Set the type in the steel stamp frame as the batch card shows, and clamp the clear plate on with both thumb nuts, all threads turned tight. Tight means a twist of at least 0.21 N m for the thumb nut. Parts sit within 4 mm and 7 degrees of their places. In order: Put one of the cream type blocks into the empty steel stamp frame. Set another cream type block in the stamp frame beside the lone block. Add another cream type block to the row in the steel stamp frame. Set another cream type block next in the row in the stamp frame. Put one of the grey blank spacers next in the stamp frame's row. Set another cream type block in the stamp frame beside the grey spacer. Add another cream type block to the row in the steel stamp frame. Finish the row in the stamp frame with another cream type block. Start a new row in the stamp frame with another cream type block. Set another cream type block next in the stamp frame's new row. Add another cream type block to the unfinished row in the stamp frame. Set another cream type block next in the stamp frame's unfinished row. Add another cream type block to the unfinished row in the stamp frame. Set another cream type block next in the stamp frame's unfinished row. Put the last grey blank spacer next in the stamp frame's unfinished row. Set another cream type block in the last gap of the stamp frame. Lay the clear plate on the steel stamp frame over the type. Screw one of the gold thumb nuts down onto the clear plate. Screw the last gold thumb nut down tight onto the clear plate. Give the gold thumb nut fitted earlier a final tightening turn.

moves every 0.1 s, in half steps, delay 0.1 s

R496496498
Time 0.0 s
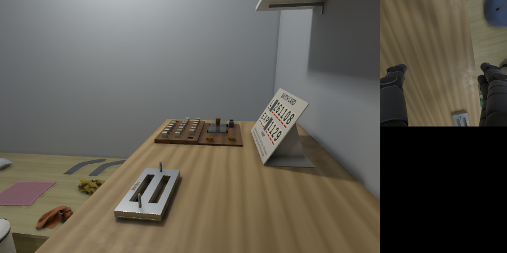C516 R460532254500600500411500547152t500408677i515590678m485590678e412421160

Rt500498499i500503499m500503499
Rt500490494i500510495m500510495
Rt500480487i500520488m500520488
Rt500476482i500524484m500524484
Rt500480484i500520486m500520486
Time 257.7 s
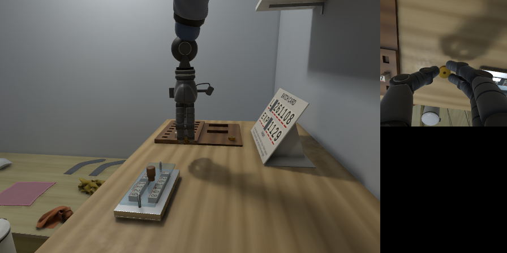C516 R499563429501600501512501401015t500480676i515514678m485521678e506428329

R454494421498404499500e478496431
R455492424500404500500e474496425
R457492424500404500500e472492430
R460494430499412502500e474492437
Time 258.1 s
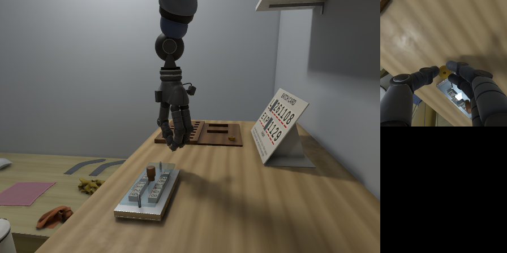C516 R490562413501600501574500433015t500480676i515514678m485521678e501427314

R464496436499422502500e474490446
R471498449500442500500e478492454
R476500462500464500500e484494465
R485502479500482500500
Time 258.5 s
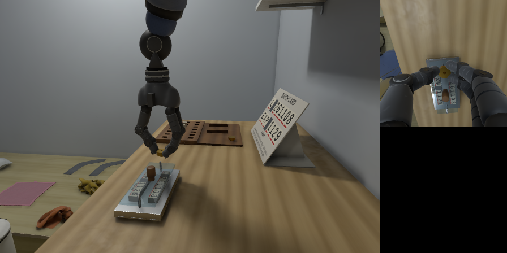C516 R483562400501600501597500477015t500480676i515514678m485521678e496425304

Rt500508498i500494498m500494498
Rt500506498i500496498m500495498
hold
hold
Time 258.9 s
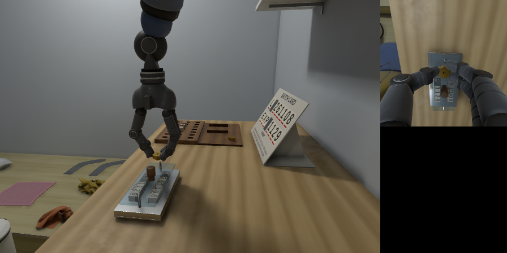C516 R482563399500600501598500481015t500480676i515514678m485521678e496425303

Rm500495499
hold
R497498501
hold
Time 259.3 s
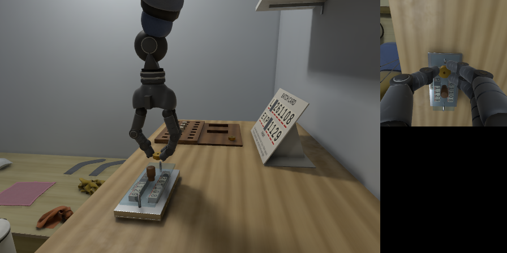C516 R482563399500600501598500481015t500480676i515514678m485521678e496425303

hold
hold
R501500509498500499500
R503504519496500500500
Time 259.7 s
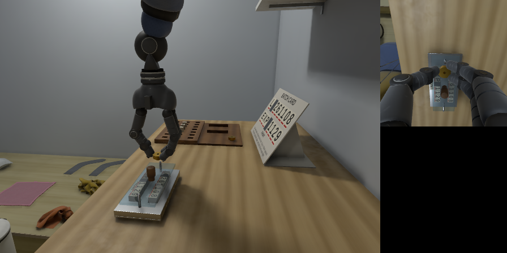C516 R482563399501600501598500481015t500480676i515514678m485521678e497425305

R503508519
R500510511498500499500
R498506504
hold
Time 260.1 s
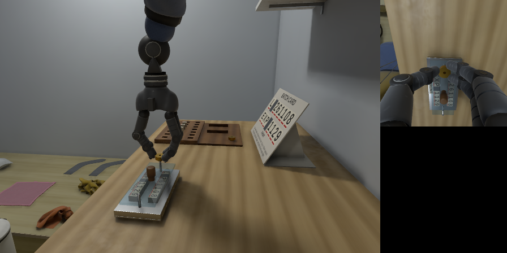C516 R483565402500600499598499481015t500480676i515514678m485521678e499425311

hold
hold
hold
R498500499
R498504499
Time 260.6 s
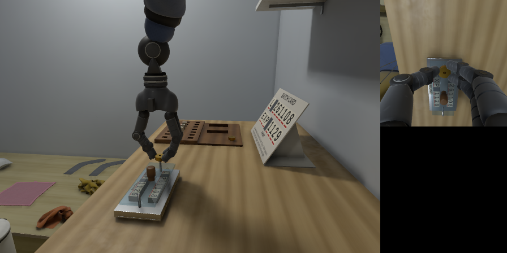C516 R483565402500600499598499481015t500480676i515514678m485521678e499425311

R498506499
R498506499
R496506498
R496504498
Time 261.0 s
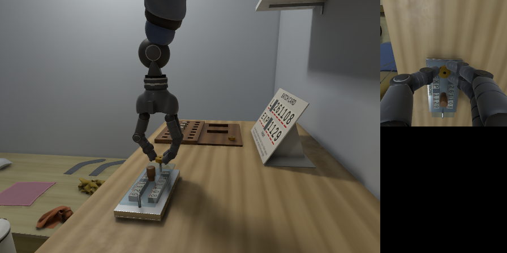C516 R483567402500600499598499481015t500480676i515514678m485521678e500425312

R498502499
R498502499
R498496499i500496499m500494498
hold
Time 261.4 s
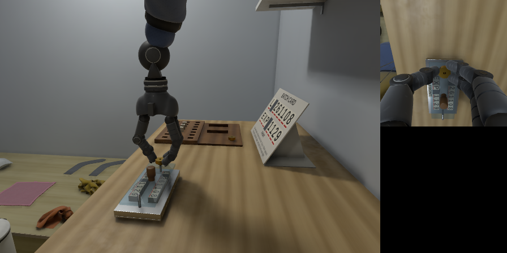C516 R483568402501600499598499481015t500480676i515514677m485521678e500425312

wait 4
R498498499
R496500498
R496500498
hold
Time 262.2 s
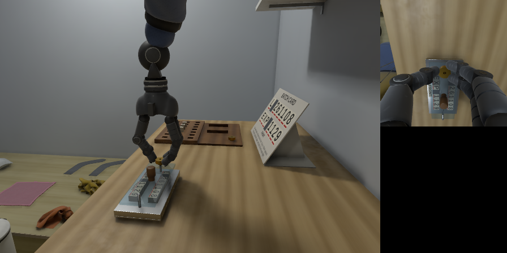C516 R483568402501600499598499481015t500480676i515514678m485521678e500425312

R498500499497500501500t500507498i500495499m500493498
Rt500508497m500492497
R496500498500500500500t500509497i500494498
hold
hold
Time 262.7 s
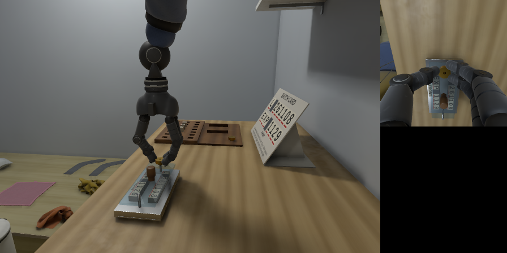C516 R483568402500600498598499481015t500480676i515514678m485520677e500425313

R498500499502514501500
R498500499502532501500
R499500497502562501500e496502488
R501500498500586500500e497508492
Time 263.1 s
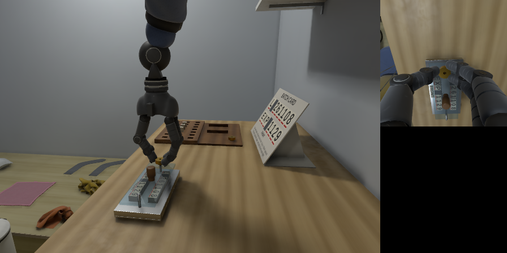C516 R483568402500600499594500466015t500480676i515514678m485521677e500425311

R501500498500598500500
R499500497500600500500e495508496
R499500497500600500500
R499500497500600500500e496508494
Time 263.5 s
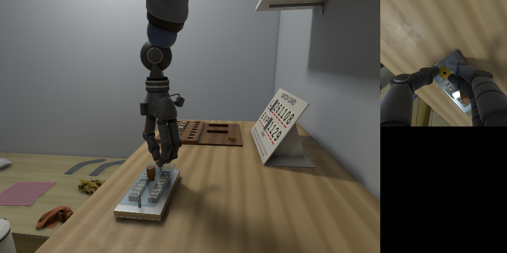C516 R484568402499600500550500413015t500480676i515514678m485521677e499426310

R499500497500600500500e496508494
R497500497498600499500e498512495
R497500497498600499500
R497500497500600500500e496506494
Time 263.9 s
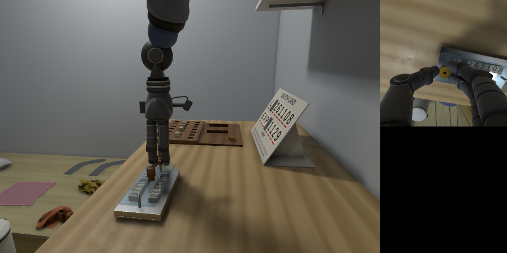C516 R484568402500600500481500402014t500480676i515514678m485520677e498428309

R497500497500600500500e495510491
R495500496500600500500
R494500498500600500500e496510494
R494500498500600500500
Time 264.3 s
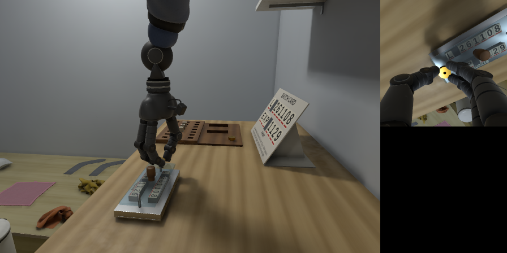C516 R484568401500600500421500439014t500480676i515514678m485520677e497429307

R494500498500600500500e495512496
R494500500500600500500
R494500500500600500500e496512498
R494500500500600500500e497510497
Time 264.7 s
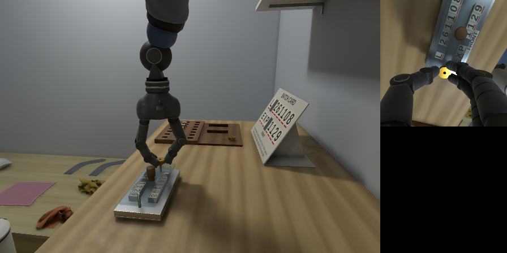C516 R484568400500600500400500507014t500480676i515514678m485520677e497431305

R493500501500598500500e498510495
R493500501500600500500e498510495
R495500502500600500500e497514497
R495500502500600500500
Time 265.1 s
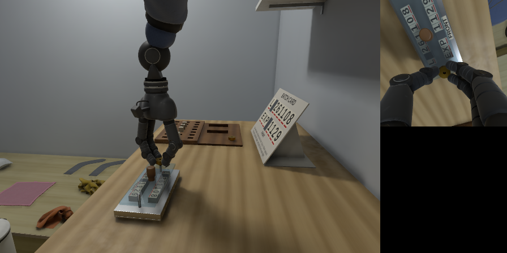C516 R483568400500600500429500571014t500480676i515513678m485520677e496433304

R495500502500600500500e499508497
R495500502500600500500e498510499
R497500503500600500500e497514497
R497502503500598500500
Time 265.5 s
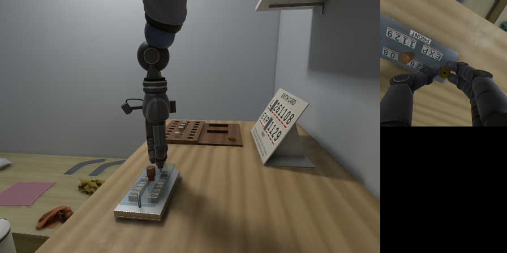C516 R483568401500600500494500600014t500480676i515513678m485520677e496435304

R497500503500600500500e498512499
R497500503500600500500
R498502504500600500500e498512495
R498500504500600500500e497514501
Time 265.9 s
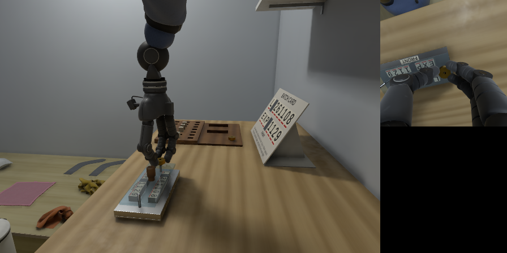C516 R483568401500600500561500579014t500480676i515513678m485520677e495437304

R498500504500590500500
R499500502500570500500e507482514
R497500501500548500500
R497502501500524500500
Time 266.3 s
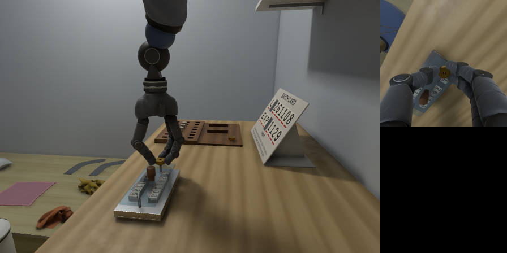C516 R483568402500600500594500533014t500480676i515513678m485520677e496435306

hold
R498500499
hold
R498498499
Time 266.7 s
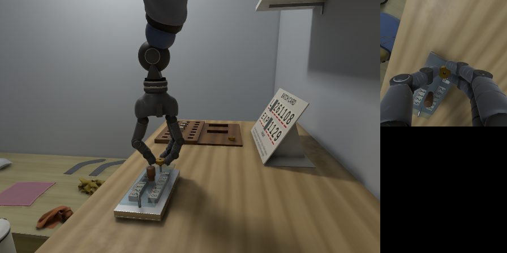C516 R483568402500600500596500527014t500480676i515513678m485520677e496435305

hold
hold
hold
R498496499
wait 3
R498500499t500507497i500496499m500495498
R498502499500496500500t500502499i500499499m500498499
R497500497500482500500t500499500i500501500m500501500
R497498492500466500500t500498500i500502500m500502500
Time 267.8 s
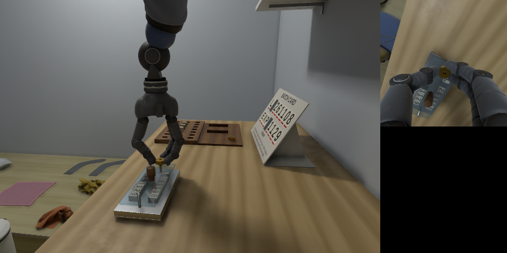C516 R483568402500600500596500530016t500479676i515514678m485521677e496435305

R499498493500438500500t500497500i500503500m500504500e497500497
R499498493500416500500t500497500i500503500
R498498495500404500500e500496500
R498498495500402500500m500499500
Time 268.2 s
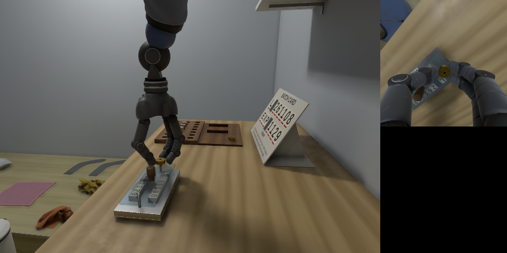C516 R483568401500600500571500571023t500476676i515520678m485524677e496433305

R501496498501404498500i500498499m500497500e500494500
R501496498501404498500
R501498498500404500500i500498499e502492501
R501498498500402500500
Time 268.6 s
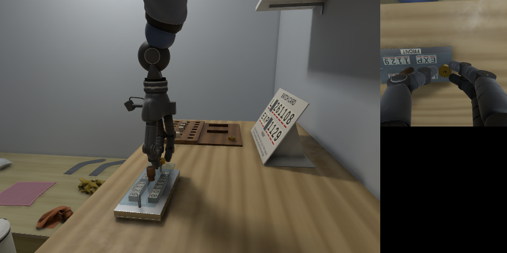C516 R483568400500600500507500600023t500476676i515520678m485522677e497431306

R500498500500404500500i500497499e502494505
R500498500500404500500
R501496503500404500500i500497499e502498501
R499496502500402500500
